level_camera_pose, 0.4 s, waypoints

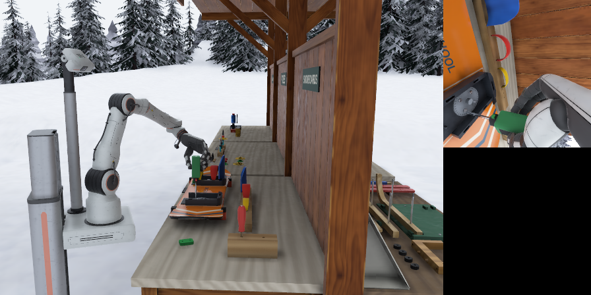R -128 444 1993, 0 66 -75, 100 5 4, 36, tips 14 35 176, 30 92 178, 6 93 178, -17 93 173, -38 93 155. Base. Camera 677, 0 17 99, 100 0 0
R468611748500566425600505504036t500500500i500500500m500500500r500500500l500500500 B500500500

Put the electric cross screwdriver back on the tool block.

R469612748500566425600505504021t498531491i500484495m499491496r500495499l501498500
